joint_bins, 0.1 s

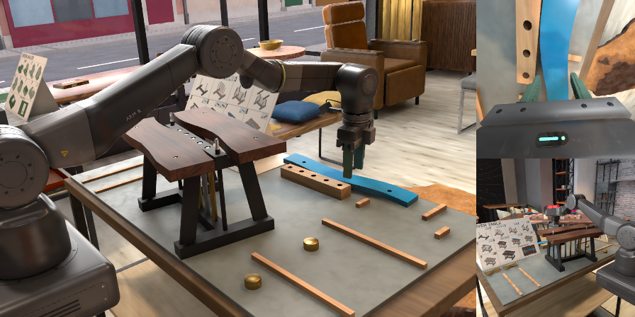R joints 4 79 20 3 81 70, 815 -108 65, 0 6 -100, 96 26 2, 55. Torso joints 492. Base. Camera -71 -845 532, 55 76 -35, 79 -61 -8

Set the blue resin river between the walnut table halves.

128 130 128 128 126 128 127 128 128 128 128
